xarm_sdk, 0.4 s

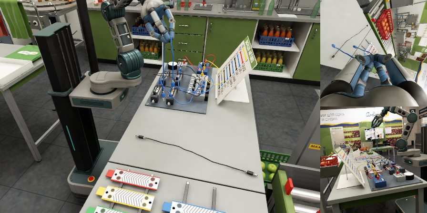R 457 -212 1303, 54 -55 -64, -19 -81 55, 0, tips 0 -8 160, 11 0 161, 0 11 160, -11 0 160. Base. Camera 572 -1043 1584, -14 80 -59, 99 17 -1
arm.set_servo_cartesian([457.2, -212.0, 1302.9, 139.2, -32.7, 12.0])
arm.set_gripper_position(2)
arm.move_thumb(0.0, -8.4, 160.3)
arm.move_index(11.5, 0.0, 160.8)
arm.move_middle(0.0, 10.9, 160.0)
arm.move_ring(-11.3, 0.0, 160.0)
base.move(0.0, 0.0, 0.0)

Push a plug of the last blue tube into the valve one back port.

arm.set_servo_cartesian([463.3, -258.8, 1246.0, 144.5, -29.8, 21.0])
arm.set_gripper_position(0)
arm.move_thumb(0.0, 8.1, 150.8)
arm.move_index(-12.5, 0.0, 146.9)
arm.move_middle(0.0, -10.6, 147.5)
arm.move_ring(10.8, 0.0, 147.0)
base.move(-0.1, 0.0, 0.0)
